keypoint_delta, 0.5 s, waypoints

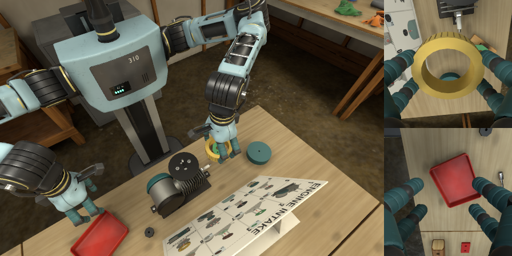R -308 507 151, 1 100 0, 55 0 -84, 54, tips 18 -35 131, 19 35 131, -19 34 131, -19 -35 131. L 47 493 303, -1 100 0, -41 0 91, 68, tips 19 42 129, 19 -42 129, -19 -41 128, -19 41 127. Base. Camera 723, -5 79 61, 100 7 0

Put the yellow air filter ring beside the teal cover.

R500500500498500504503500497t500500500i500500500m500500500r500500500 L683605560524499492479499509t500490500i500517499m500518498r500483498 B500500500
